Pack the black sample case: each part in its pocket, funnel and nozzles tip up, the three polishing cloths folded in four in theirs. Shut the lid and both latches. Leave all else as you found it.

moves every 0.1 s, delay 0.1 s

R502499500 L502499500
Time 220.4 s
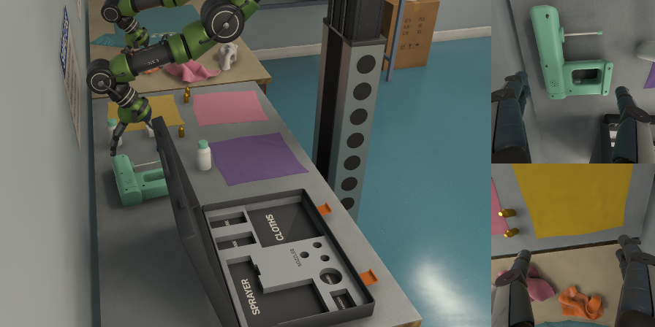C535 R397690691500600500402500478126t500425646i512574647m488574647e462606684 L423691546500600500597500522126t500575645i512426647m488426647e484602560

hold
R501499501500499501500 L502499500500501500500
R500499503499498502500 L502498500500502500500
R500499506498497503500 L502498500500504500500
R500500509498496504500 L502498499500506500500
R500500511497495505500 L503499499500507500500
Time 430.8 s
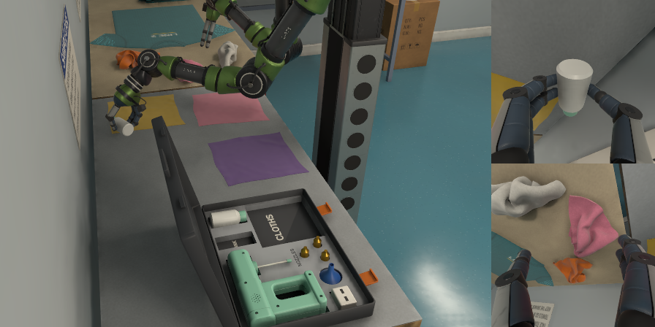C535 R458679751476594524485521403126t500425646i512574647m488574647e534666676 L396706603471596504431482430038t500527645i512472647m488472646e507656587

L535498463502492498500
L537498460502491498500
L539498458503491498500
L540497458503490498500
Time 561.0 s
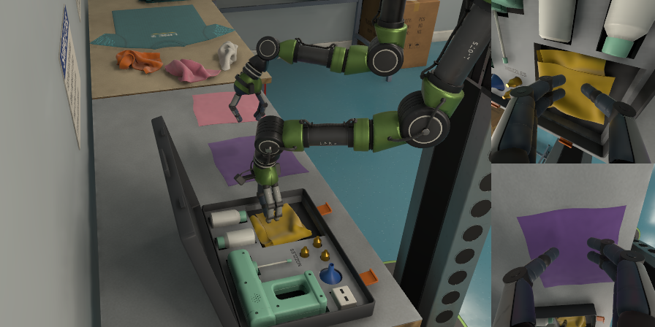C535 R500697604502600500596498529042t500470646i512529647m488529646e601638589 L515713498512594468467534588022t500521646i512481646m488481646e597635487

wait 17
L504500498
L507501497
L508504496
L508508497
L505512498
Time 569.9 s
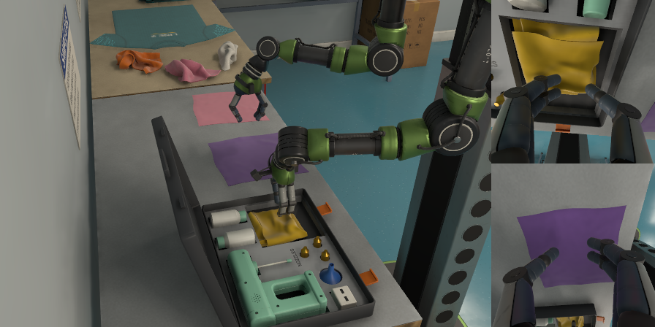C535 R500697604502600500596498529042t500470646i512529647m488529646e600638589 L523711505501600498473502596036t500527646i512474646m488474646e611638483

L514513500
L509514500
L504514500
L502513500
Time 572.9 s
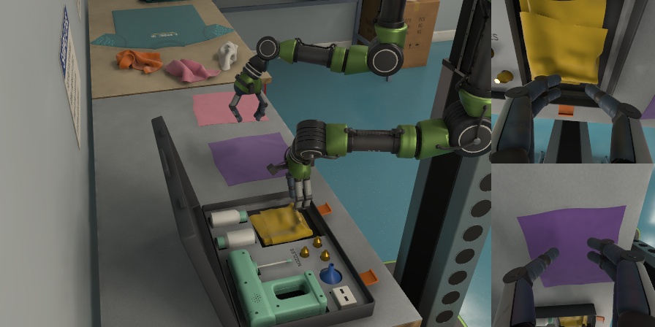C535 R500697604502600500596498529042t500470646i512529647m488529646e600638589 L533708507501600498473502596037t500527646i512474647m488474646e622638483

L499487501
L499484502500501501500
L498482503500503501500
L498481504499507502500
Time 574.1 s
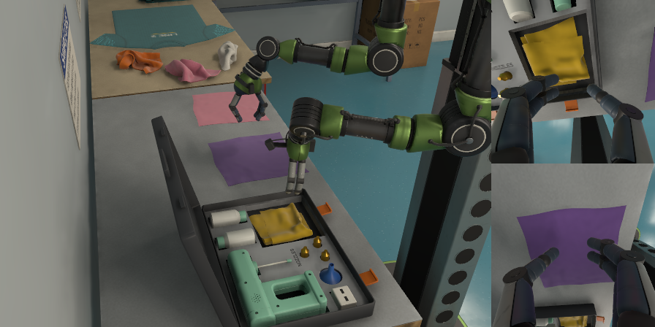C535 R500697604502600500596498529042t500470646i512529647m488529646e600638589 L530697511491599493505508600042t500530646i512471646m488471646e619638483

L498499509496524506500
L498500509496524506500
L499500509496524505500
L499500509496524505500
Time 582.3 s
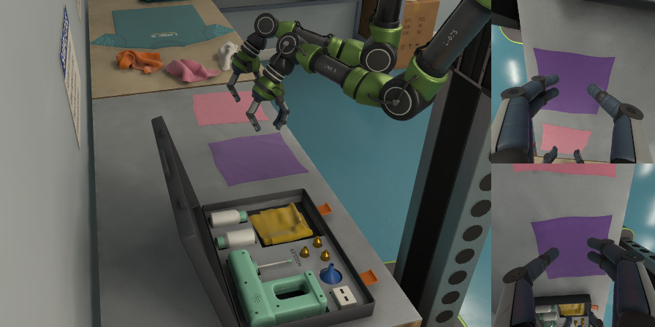C535 R499682611502600501595498530042t500470646i512529647m488529646e597638590 L514682562501600501405501469042t500530646i512471646m488471646e594631508

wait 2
R501501499 L502501499
R501506499e499506500 L502506499e499506500
R501513499e499514500 L502513499e499514500
R501521499e499522500 L501522499e499522500
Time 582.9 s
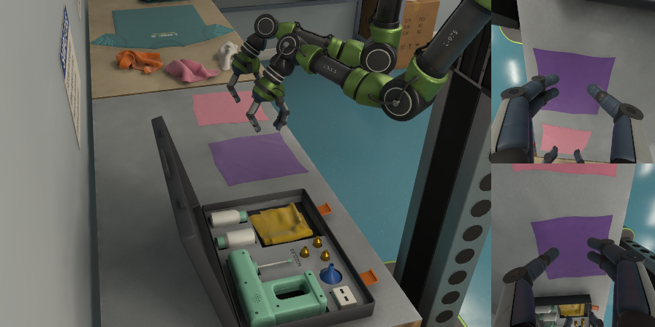C535 R499683610502600501595498530042t500470646i512529647m488529646e597639590 L515683562501600501405501469042t500530646i512471646m488471646e594631508

R501528500e499526500 L501529499e499526500
R501532500e500528500 L501532499e499527500
R501531500e500528500 L501531499e499528500
R501529499e500528500 L501529499e499528500
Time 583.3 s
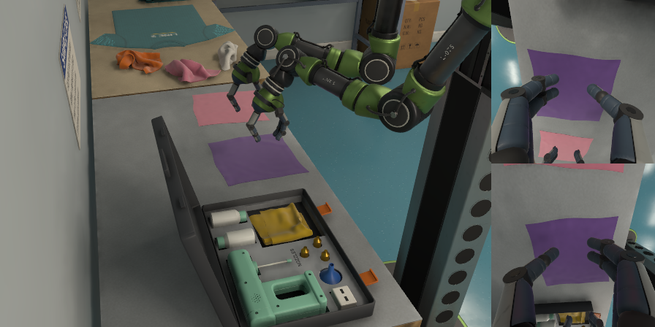C535 R499692611502600501595498530042t500470646i512529647m488529646e597646590 L515692562501600501405502469042t500530646i512471646m488471646e594639508

R501527499e499528500 L501527500e499528500
R502526499e499528500 L501526500e499528501
R501527499e499528500 L501527500e499528501
R501528499e499528500 L501528499e499528500
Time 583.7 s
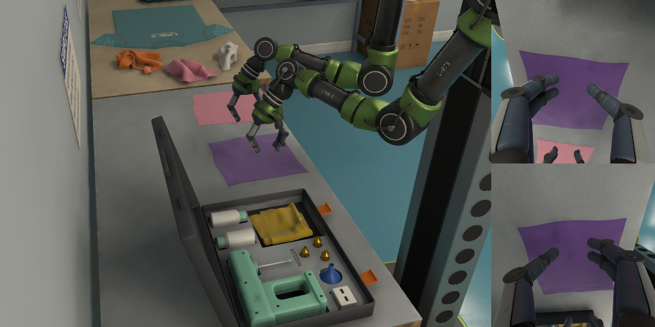C535 R499701610502600501595498530042t500470646i512529647m488529646e597655590 L515701562501600501405501469042t500530646i512471646m488471646e594648508

R501528499e499528500 L501528499e499528500
R501527499e499528500 L501527499e499528500
R501525499e499528500 L501526499e499528500
R501522500e499528500 L501522499e499528501
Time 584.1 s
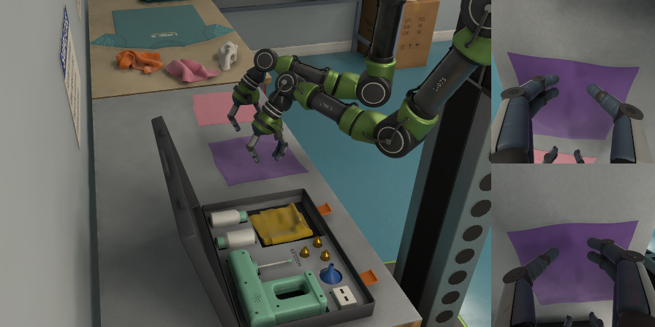C535 R499711610502600501595498530042t500470646i512529647m488529646e597664590 L515710562501600501405501469042t500530646i512471646m488471646e594656508

R501516500e498523501 L501516499e499523501
hold
hold
hold
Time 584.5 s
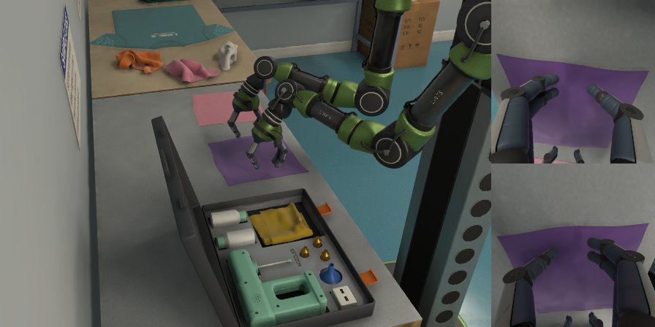C535 R499716611502600501595498530042t500470646i512529647m488529646e597672590 L515715562501600501405501469042t500530646i512471646m488471646e594664508

hold
R501501499 L501502500
R501503499 L501504500
R501506499 L502507500
R501509499 L502510500500501499500
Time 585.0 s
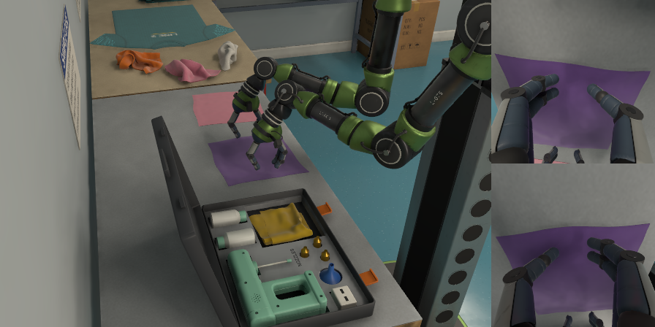C535 R499716611502600501595498530042t500470646i512529647m488529646e596672590 L515716562501600501405501469042t500530646i512471646m488471646e594664508

R501510500 L502511500
R501510500 L501511500
R501509500 L501510499
R501507499 L501508499
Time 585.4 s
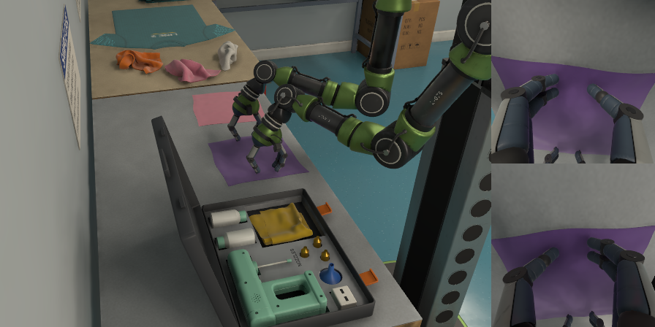C535 R499720611502600501595498531042t500470646i512529647m488529646e597672590 L515720562502600501405502470042t500530646i512471646m488471646e594664508

R501505499 L501506499
R501504499 L501504500
hold
hold
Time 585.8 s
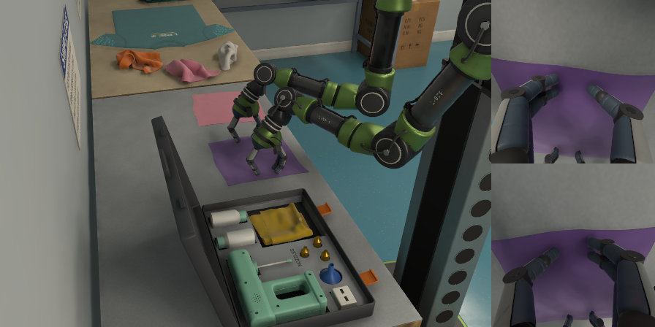C535 R499721611501600501595499530042t500470645i512529647m488529646e597672590 L515721562502600501405502470042t500530645i512471646m488471646e594664508

hold
Rt500505500i500495500m500495500 Lt500496500i500504500m500504500
hold
Lt500496500i500504500m500504500
Rt500499500i500494500m500495500 Lt500495500i500504500m500504500
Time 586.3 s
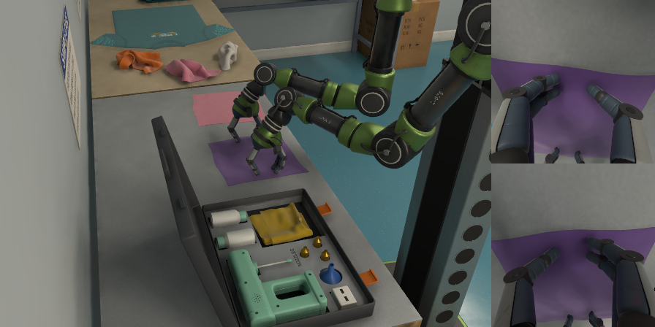C535 R498721610501600501595499530038t500471646i512528647m488526646e597672590 L514721562501600501405501470038t500529645i512473646m488474646e594664508

Rt500499500i500494500 Lt500501500i500504500m500504500
Rm500496500 Li500504500m500504500
Ri500494499m500495500 Li500504500m500504500
Ri500493499 Li500504500m500504500
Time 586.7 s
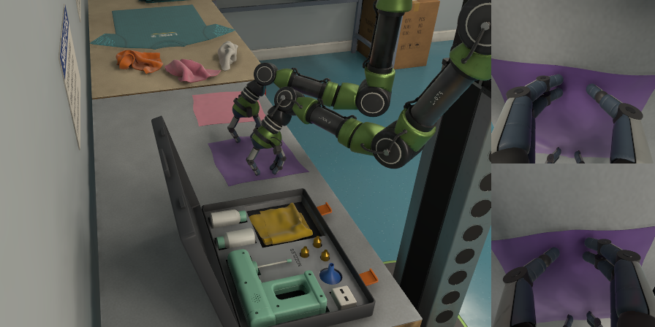C535 R499721611501600501595499530036t500470646i512525647m488521646e597672590 L515721562501600501405501470034t500529645i512478646m488478646e594664508

Rm500495500 Li500504500m500504500
Ri500494500m500495500 Lt500501500i500504500m500504500
Ri500495500 Li500504500m500504500
Ri500495500m500495500 Li500504500m500504500
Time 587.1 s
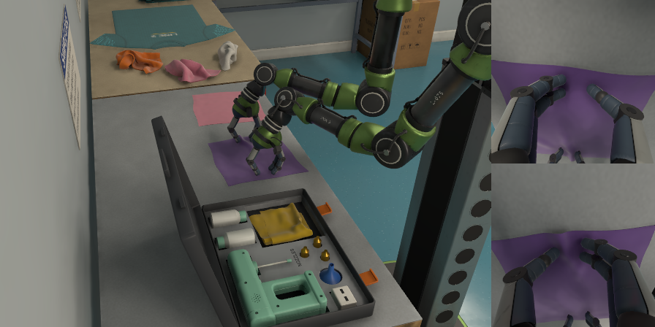C535 R498721611501600501595499530030t500471645i512520647m488516646e597672590 L515721562501600501405502470030t500529645i512482646m488483646e594664508

Ri500494499m500495500 Li500505500m500504500
Ri500494499m500495500 Lm500504500
Ri500499499m500495500 Lt500501501i500505500m500504500
Rm500495500 Li500501499m500504500
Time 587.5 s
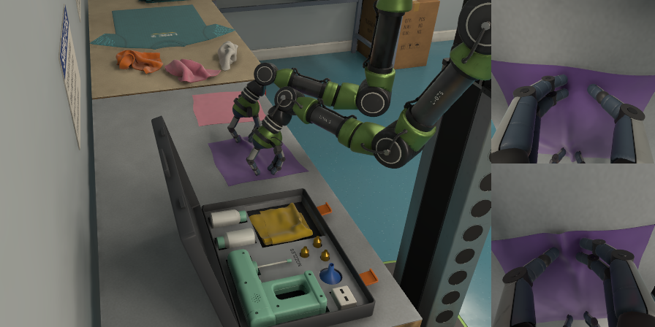C535 R499721611501600501595499530026t500470645i512517647m488510647e597672590 L515721562502600501405502470028t500531645i512483647m488487646e594664508

Ri500501500m500495500 Lm500504500
Rm500494500 Lm500505500
Rm500498499 Li500499500m500505500
Rt500511497i500492498m500491496 Lm500505500
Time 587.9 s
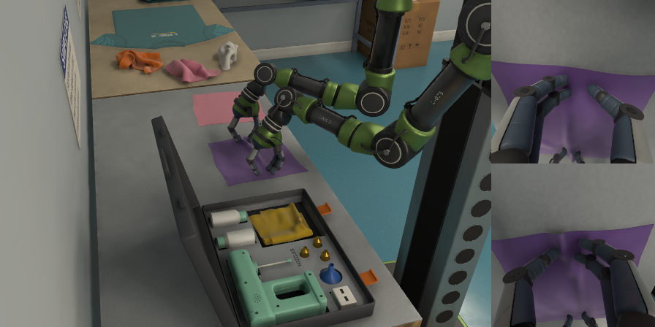C535 R499721611501600501595499530025t500470646i512517646m488507647e597672590 L515721562502600501405502469025t500530645i512485646m488492646e594664508

Rt500522493i500485494m500484492 Lm500505500
Rt500528490i500481492m500481490 Lm500505500
R502501500t500521491i500484493m500485492 Lt500495499i500503499m500503498
Rt500515494i500489497m500486494 Lt500485496i500511497m500510495
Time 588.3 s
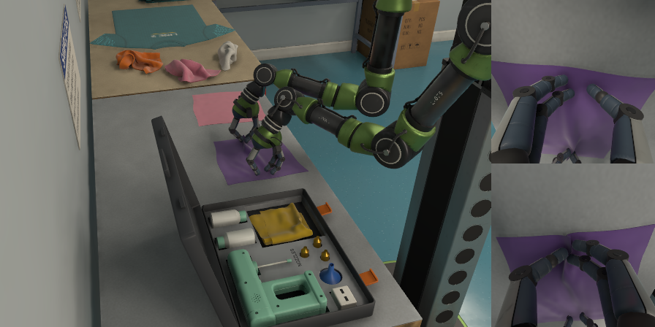C535 R499722610502600501595498530000t500486641i512504642m488497642e597672590 L515721562502600501405502469022t500530645i512484646m488496647e594664508

Lt500475491i500518493m500516490
Rm500485493 L502502499t500475491i500517493m500516491
Rt500516493i500493497m500485492 Lt500483493i500513494m500513493
Ri500492497 Li500509497m500513494
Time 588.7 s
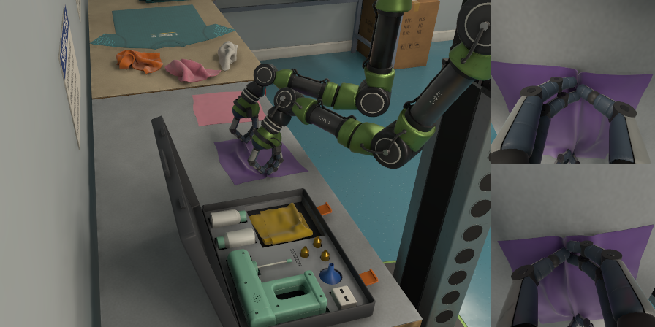C535 R499722611502600501595498530000t500487642i512499641m488496643e597672590 L515722562502600501405502470000t500513640i512498641m488505642e594664508

Rt500517492i500492496 Lt500487495
Li500508497
Lt500486494i500509496m500513493
Lt500485494
hold
Li500510495
R501498499 L501500499t500485493
R501497499 L501498499
R501494500 L501496499
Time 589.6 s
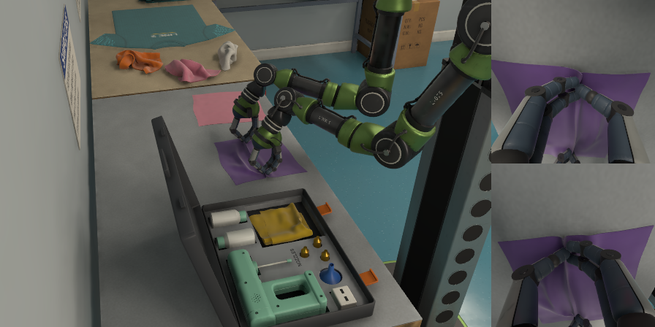C535 R499722611502600501595498530000t500487642i512499642m488496644e597672590 L515721562502600501405502470000t500512641i512500643m488506643e594664508

R501492500 L501493499
R501489500 L501490499t500485493
R501486499 L501487499i500508495
R500484499 L500484499i500508496
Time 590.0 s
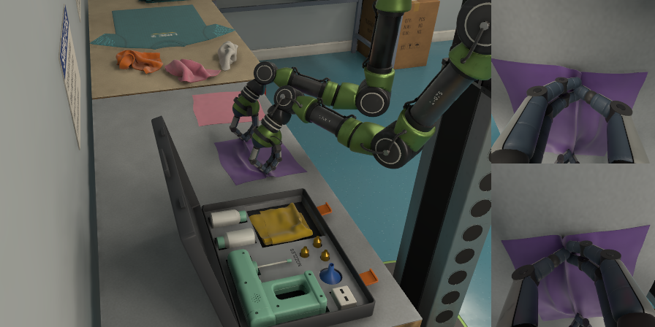C535 R499720611502600501595498530000t500487642i512499642m488496644e597672590 L515720562502600501405502470000t500510641i512503641m488506643e594664508

R499482499 L500481499
R498480498 L499479499t500507505i500494505m500494503
R498477498 L498477499t500505505i500496505
R497475497 L497475498t500503504i500494504m500491503
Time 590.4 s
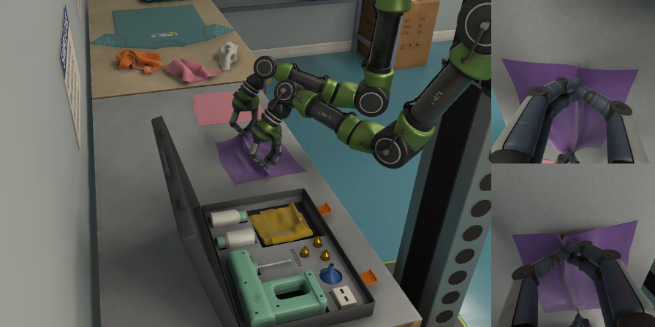C535 R498714611502600501595498530000t500487642i512499642m488496644e596672591 L514714562502600501405502470000t500511642i512502643m488505644e593664508

R496473497 L496474497t500498501
R496472497 L496473497t500496500
R497477498 L497478497t500495500m500498500
Lt500495500i500499500
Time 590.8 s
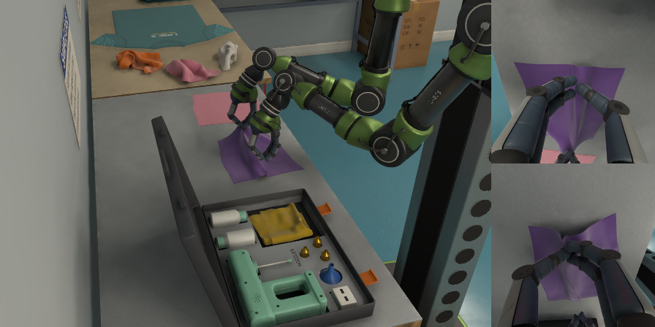C535 R497706610502600501595498530000t500487642i512499642m488496644e593672591 L513707561502600501405502470000t500512645i512497647m488497647e592664509

R500493499 L500493499t500495500m500499500
Lt500495498i500504498m500504498
Lt500486492i500512494m500512494
Lt500479487i500518490m500518490
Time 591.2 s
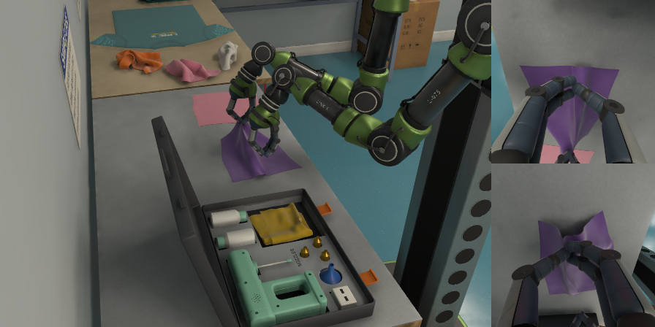C535 R496703610502600501595498530000t500487642i512499642m488496644e592672592 L512703561502600501405502470000t500507645i512496647m488496647e591663509

Lt500484491i500513493m500513493
L501500499t500489494i500509495m500509495
L501502500t500500498i500499499m500499499
L501504501500499500500t500516502i500482502m500482502
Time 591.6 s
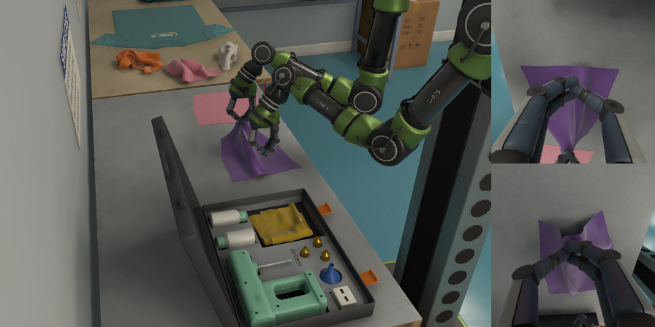C535 R496703610502600501595498530000t500487642i512499642m488496644e592672592 L512703561502600501405502470000t500504643i512499645m488499645e591663509

L502507503t500525502i500479501m500479501
L502509505500498501500t500523503i500475502m500475502
L502511506500498501500i500484501m500484501
L502512507500498501500
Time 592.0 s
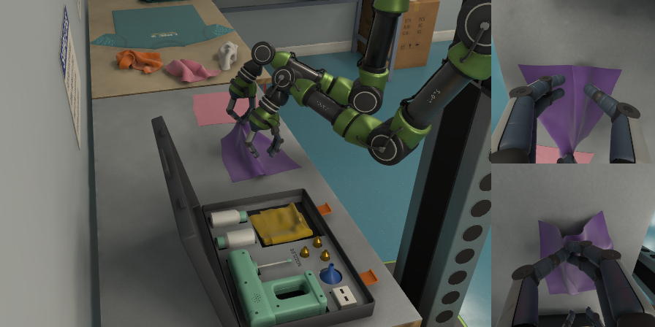C535 R496703610502600501595498530000t500487642i512499642m488496644e592672592 L513706562502600501405502468033t500527645i512477647m488477647e591663510

L501513507500498501500t500501500i500497500m500497500
L501513507500498501500
L501514506500498501500
L502513505500498501500
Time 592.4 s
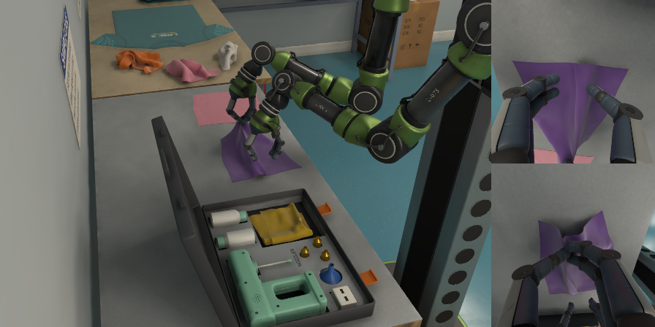C535 R496703610502600501595498530000t500487642i512499642m488496644e592672592 L513710565501600501406501466040t500529646i512472647m488472647e591663511

L502514504500498501500
L501514503
L501514502
L501514500
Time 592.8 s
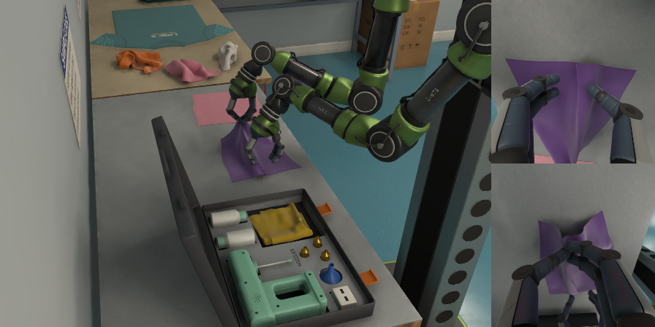C535 R496703610502600501595498530000t500487642i512499642m488496644e592672592 L513715566500600500407500464040t500529645i512472647m488472647e591662512

L501514500
L501514499
L501512499
L501509499
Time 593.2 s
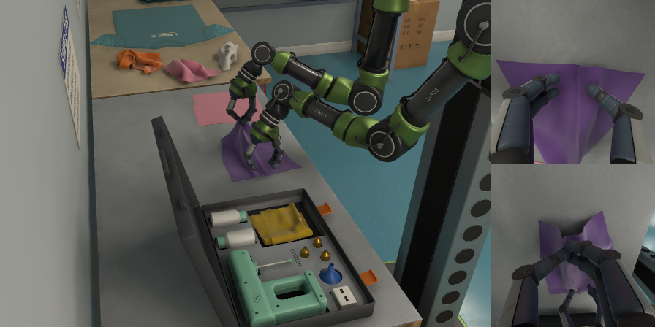C535 R496703610502600501595498530000t500487642i512499642m488496644e592672592 L513719566500600500407500464040t500529645i512472647m488472647e591662512

L501507499
L501504500
hold
hold
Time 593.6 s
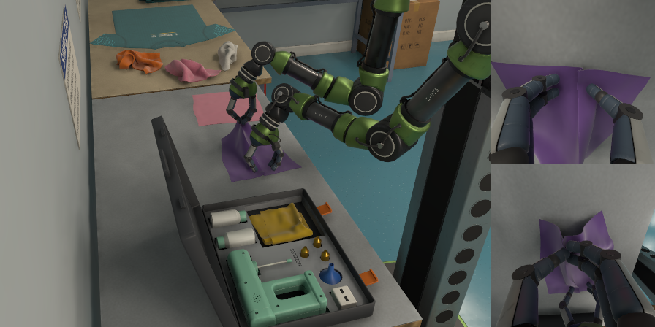C535 R496703610502600501595498530000t500487642i512499642m488496644e592672592 L513721566500600500407500464040t500529645i512472647m488472647e591662512

hold
Lt500495500i500505500m500505500
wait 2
L501503499t500495500i500505500m500506500
Lt500495500i500506500m500505500
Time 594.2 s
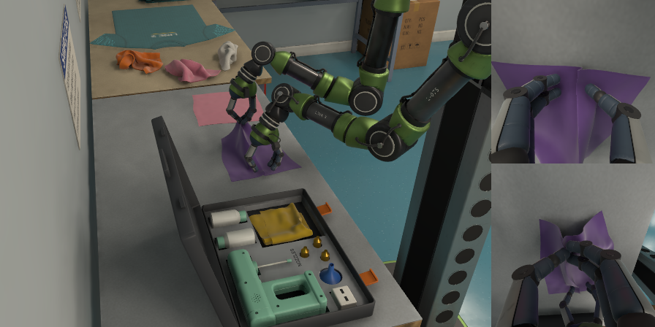C535 R496703610502600501595498530000t500487642i512499642m488496644e592672592 L513721567500600500407500464035t500527646i512473647m488475647e591662512

Lt500495500i500501500m500505500
Lt500500499m500505500
Lm500505500
Lt500501500m500505500
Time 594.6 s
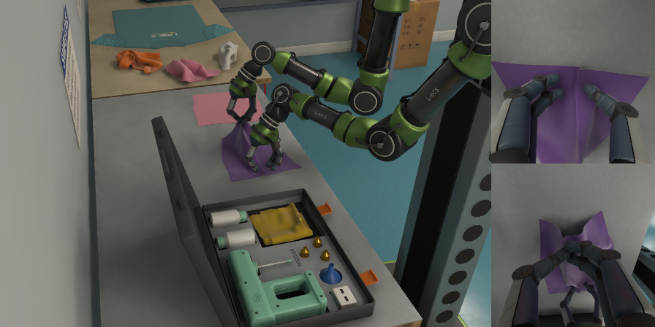C535 R496703610502600501595498530000t500487642i512499642m488496644e592672592 L512721566500600500407500464031t500524646i512472647m488481647e591662512

Li500501500m500506500
Lm500503500
Lt500490497i500508498m500509497
Lt500479492i500516495m500516493
Lt500474488i500521493m500522490
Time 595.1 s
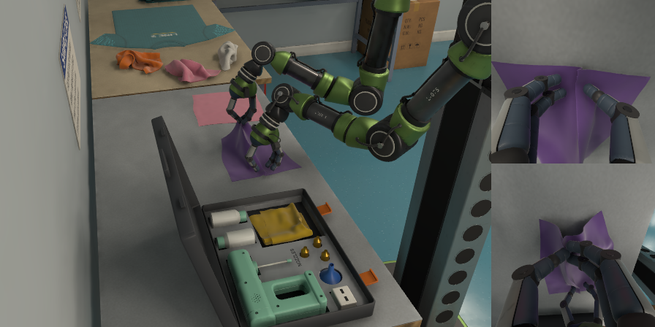C535 R496703610502600501595498530000t500487642i512499642m488496644e592672592 L513721567501600501407501465023t500521644i512477646m488485646e591662512

Lt500481491i500517494m500518492
Lt500489496i500512497m500512496
Lt500489496m500513496
Lt500488495i500506499m500514495
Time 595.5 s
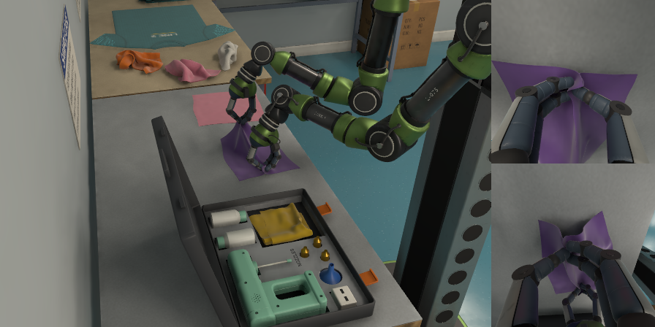C535 R496703610502600501595498530000t500487642i512499642m488496644e592672592 L512722566500600500407501464000t500507639i512493641m488495643e591662512

Lt500487494i500507498m500515494
Lm500516493
Lt500486493i500507497
Lt500485493i500508497m500516493
L501499499
L501498499
L502496498t500484492i500508496m500517492
L502494498i500509496
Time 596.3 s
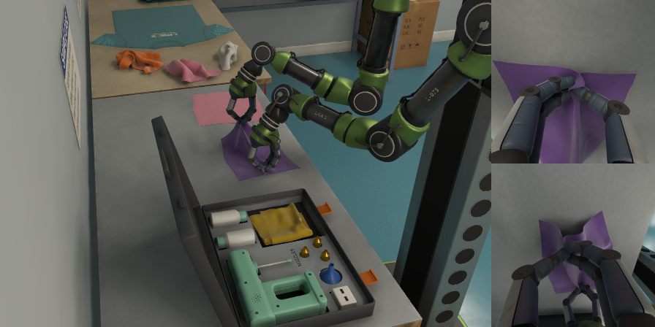C535 R496703610502600501595498530000t500487642i512499642m488496644e592672592 L513722566500600500407500464000t500507641i512494643m488495645e591662512

L502491498m500518492
L501489497
L501487496m500518491
L501485496t500483491i500509496m500518491
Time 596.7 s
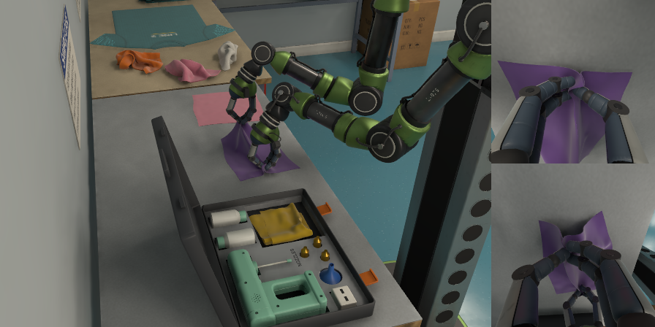C535 R496703610502600501595498530000t500487642i512499642m488496644e592672592 L513719566500600501407500464000t500507642i512494643m488496645e591662512

R501498499 L501483496500501500500
L500481495
R501497499 L500479494500502499500
R501497499 L499477494500502499500m500519491
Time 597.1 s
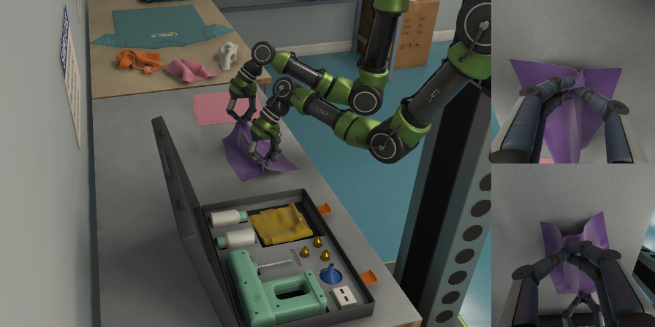C535 R496703610502600501595498530000t500487642i512499642m488496644e592672592 L513715565500600500406500465000t500507642i512495643m488496645e592663511

R501496499 L499477494500503499500
R501495499 L498476494
R500493499 L498476494500502500500i500510496
R500491499 L498476494500502500500
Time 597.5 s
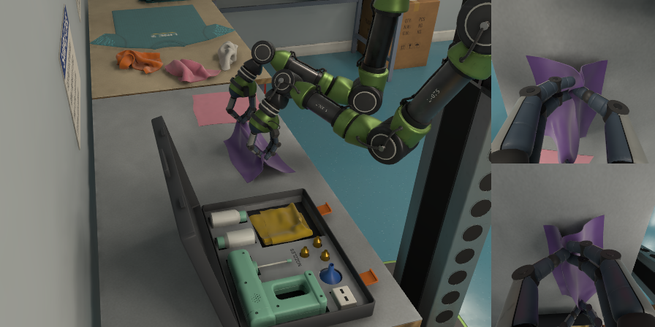C535 R496702609502600501595498530000t500487642i512499642m488496644e592672592 L512707563501600501405501467000t500507642i512495643m488496646e591663510

R498488498 L497476495i500510495
R497484497 L496476495500501499500t500482490m500519490
R496481497 L494477495
R495480496 L493477495
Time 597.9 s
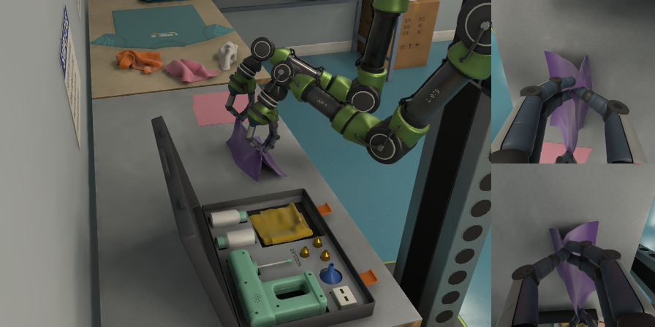C535 R496699609502600501595498530000t500487642i512499642m488496644e590672592 L511700562501600501405502469000t500507642i512495643m488496646e590662510

R493480495 L491479494
R490481494 L489481493
R487483492 L486484492
R483486490 L482486490
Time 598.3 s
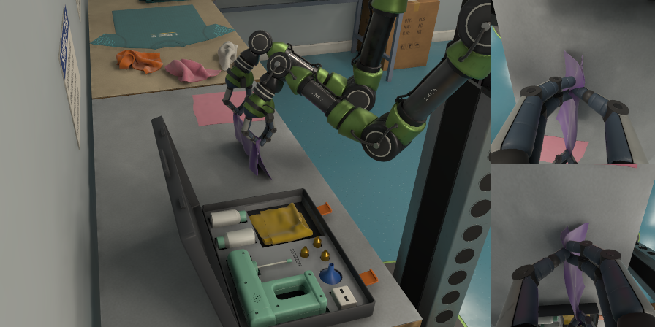C535 R493693608502600501595498530000t500487642i512499642m488496644e586671593 L508693560502600500405502469000t500507642i512495643m488496646e587661511

R480489489 L479489489
R477491488 L477491488
R476493487 L476493487
R475493487 L475493486500500501500
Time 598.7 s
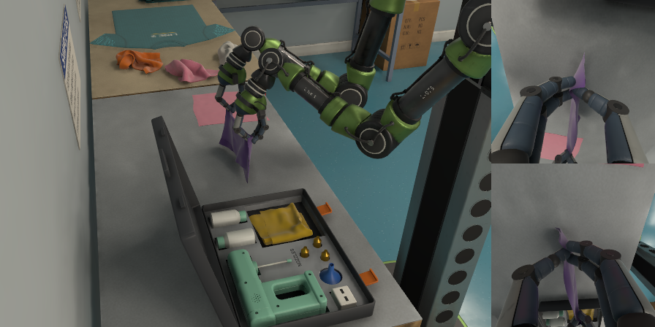C535 R487689605502600501595498530000t500487642i512499642m488496644e579670594 L502690557502600501405502469000t500507642i512495643m488496646e583659512

R475493487 L475494486
R475493487 L474493486
R476493487 L475493487
R477494487 L476494487
